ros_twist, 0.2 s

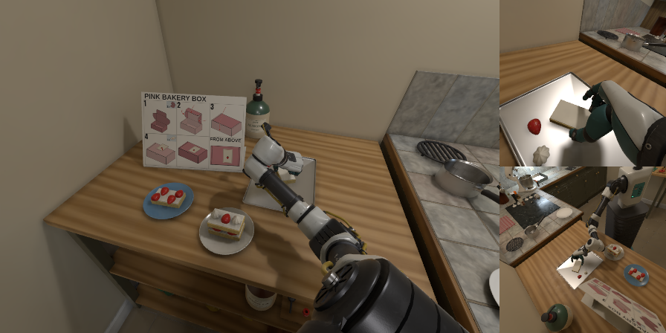R 418 -628 918, 32 -28 -90, -56 -83 6, 46, tips 15 5 124, 15 88 125, 6 44 74, -10 40 66, -21 39 60. Base. Head -45 37. Camera 75 -66 1446, 54 -55 -64, -70 -71 3

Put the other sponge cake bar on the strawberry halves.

twist: {linear: {x: 0.037, y: -0.036, z: -0.077}, angular: {x: -0.02, y: 0.01, z: -0.02}}
gripper: {position: 0.046}
thumb: {thumb_x: 0.000, thumb_y: 0.000, thumb_z: 0.000}
index: {index_x: 0.000, index_y: 0.000, index_z: 0.000}
middle: {middle_x: 0.000, middle_y: 0.000, middle_z: 0.000}
ring: {ring_x: 0.000, ring_y: 0.000, ring_z: 0.000}
little: {little_x: 0.000, little_y: 0.000, little_z: 0.000}
cmd_vel: {linear: {x: 0.000, y: 0.000}, angular: {z: 0.00}}
head: {pan: 0.00, tilt: 0.00}
